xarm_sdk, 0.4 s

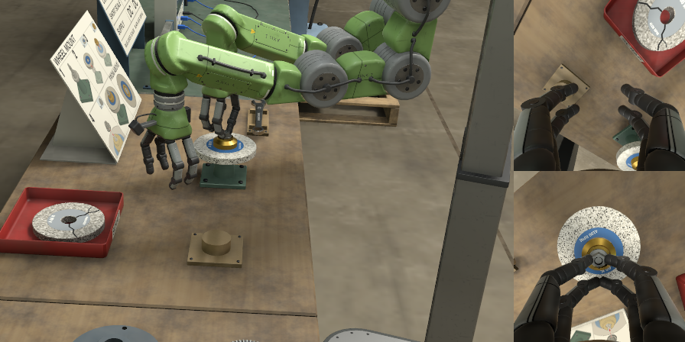R 495 141 128, 0 0 -100, 19 98 0, 14, tips 19 -15 147, 18 15 146, -18 6 143, -18 -5 143. L 497 442 152, 0 0 -100, 85 -52 0, 61, tips 19 39 146, 18 -39 146, -18 -39 146, -18 39 146. Base. Camera -58 1766 895, 24 -86 -45, -95 -30 6
right.set_servo_cartesian([494.7, 140.8, 127.8, -180.0, -0.2, 168.8])
right.set_gripper_position(95)
right.move_thumb(18.6, -15.3, 146.7)
right.move_index(18.4, 14.8, 146.4)
right.move_middle(-18.4, 5.7, 142.8)
right.move_ring(-18.4, -5.4, 142.8)
left.set_servo_cartesian([496.6, 442.1, 151.7, 179.9, 0.2, 58.5])
left.set_gripper_position(414)
left.move_thumb(19.0, 38.6, 146.1)
left.move_index(18.4, -38.8, 146.1)
left.move_middle(-18.4, -39.1, 146.4)
left.move_ring(-18.4, 38.6, 146.3)
base.move(0.0, 0.0, 0.0)

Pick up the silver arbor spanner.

right.set_servo_cartesian([491.3, 131.5, 127.2, -180.0, -0.3, 133.5])
right.set_gripper_position(3)
right.move_thumb(18.2, 0.1, 140.0)
right.move_index(18.4, -8.2, 135.9)
right.move_middle(-18.4, -6.0, 137.3)
right.move_ring(-18.4, 6.3, 137.3)
left.set_servo_cartesian([497.1, 441.9, 151.4, 180.0, 0.2, 58.5])
left.set_gripper_position(417)
left.move_thumb(19.0, 38.8, 146.1)
left.move_index(18.4, -39.2, 146.1)
left.move_ring(-18.4, 38.9, 146.3)
base.move(0.1, 0.0, 0.0)
